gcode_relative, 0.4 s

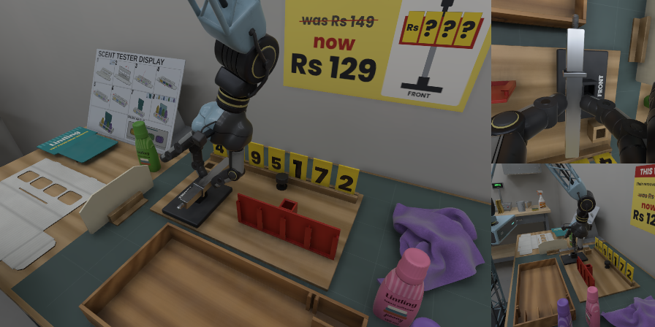R 571 -85 964, -21 27 -94, -18 93 30, 13, tips 0 -19 175, 30 105 172, 0 18 178, -30 108 170. Camera 262 -505 1349, 58 58 -57, 68 -73 -5

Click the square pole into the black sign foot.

G91 G1 X0.3 Y7.0 Z11.2 A-4.5 B10.9 C-12.3 S0.4
M100 (ring) 0.0 -6.5 3.8
